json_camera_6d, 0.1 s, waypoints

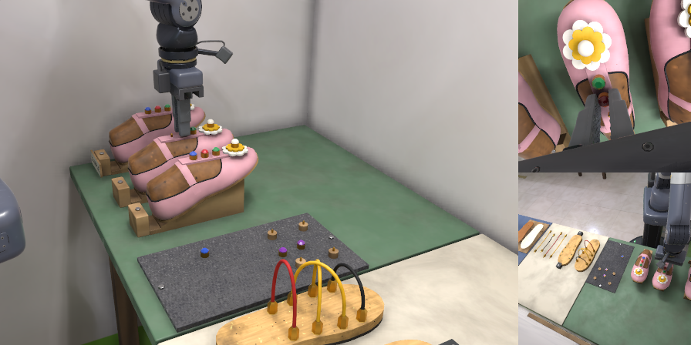R -146 -86 1019, -2 89 45, 48 40 -78, 13. Camera 508, 2 -90 -44
{"arm": {"position": [-0.146, -0.086, 1.019], "rotation": [0.875, -0.203, 0.439, 0.484, 0.398, -0.779], "gripper": 0.013}}

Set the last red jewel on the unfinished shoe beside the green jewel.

{"arm": {"position": [-0.145, -0.084, 1.020], "rotation": [0.872, -0.205, 0.444, 0.489, 0.398, -0.776], "gripper": 0.023}}
